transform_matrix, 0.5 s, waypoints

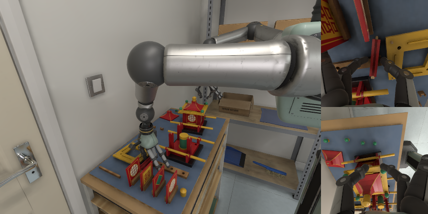R 471 -345 192, 1 0 -100, -100 0 -1, 26, tips 0 -23 145, 23 102 129, 0 21 147, -23 103 129. L 565 184 43, 1 1 -100, 97 -26 1, 27, tips 0 23 145, 23 -103 129, 0 -22 146, -23 -103 129. Base. Camera 188 670 556, 48 -79 -39, -86 -51 -5
right matrix: 0.000 -1.000 0.006 0.471 -1.000 0.000 0.002 -0.345 -0.002 -0.006 -1.000 0.192; gripper: 0.026; thumb: 0.000 -0.023 0.145; index: 0.023 0.102 0.129; middle: 0.000 0.021 0.147; ring: -0.023 0.103 0.129
left matrix: 0.257 0.966 0.014 0.565 0.966 -0.257 0.014 0.184 0.017 0.010 -1.000 0.043; gripper: 0.027; thumb: 0.000 0.023 0.145; index: 0.023 -0.103 0.129; middle: 0.000 -0.022 0.146; ring: -0.023 -0.103 0.129
base: 0.000 0.000 0.000

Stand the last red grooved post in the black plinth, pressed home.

right matrix: -0.001 -1.000 0.006 0.472 -1.000 0.001 0.002 -0.345 -0.002 -0.006 -1.000 0.192; index: 0.023 0.102 0.130
left matrix: 0.261 0.965 0.015 0.564 0.965 -0.261 0.017 0.184 0.020 0.010 -1.000 0.043; gripper: 0.022; thumb: 0.000 0.019 0.145; middle: 0.000 -0.018 0.147
